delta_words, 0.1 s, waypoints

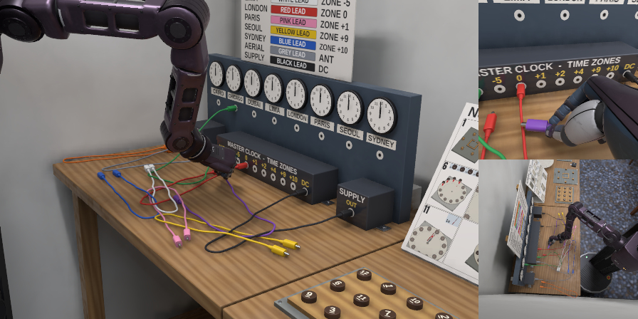R -42 451 1306, -2 78 63, 100 -1 5, 0, tips 12 33 105, 14 46 106, 6 38 53, -8 35 48, -18 34 43. Base. Camera 492, 0 31 95, 100 0 0

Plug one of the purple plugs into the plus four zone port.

R left 7 up 1 away 4 tipaway 1 ccw 1 tipleft 1 open 1t502510497i502490497m500500500r499501499l500500500 B500500500
